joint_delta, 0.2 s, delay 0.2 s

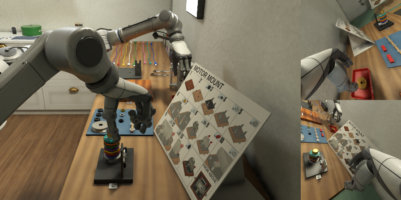R joints 75 64 -37 104 93 -81 11, 662 -213 224, 1 2 -100, 68 73 3, 50, tips 13 17 133, 25 84 135, 7 84 135, -11 44 71. L joints 79 62 -46 54 108 -86 -48, 758 422 150, 2 -2 -100, -50 87 -2, 60, tips 12 -13 134, 25 -89 136, 7 -89 136, -11 -44 71. Torso joints 539. Base. Camera 774 -746 536, -11 91 -40, 99 13 2

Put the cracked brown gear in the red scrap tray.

R499499499500499501499499t500499500i500500500m500500500r500500500 L496569511620535494576501t500500500i500500500m500500500r500500500 T501 B500500500
